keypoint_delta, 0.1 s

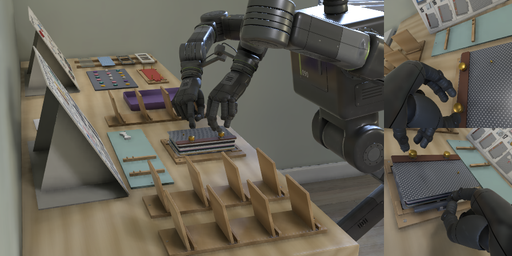R 19 515 1493, 27 95 -17, -46 -2 -89, 0, tips 32 78 94, 29 110 121, 5 40 64, -10 37 59, -22 38 55. L 74 461 1339, 0 100 0, 69 0 72, 23, tips 15 -28 124, 24 -66 125, 6 -66 125, -10 -40 66, -22 -39 59. Base. Camera 531, 0 33 94, 100 0 0

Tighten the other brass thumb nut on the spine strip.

R500503500501500503501500503t500500500i497495502m500500500r500500501l500500500 L500502500503500504496500497t501500500i500500500m500500500r500500500l500500500 B500500500
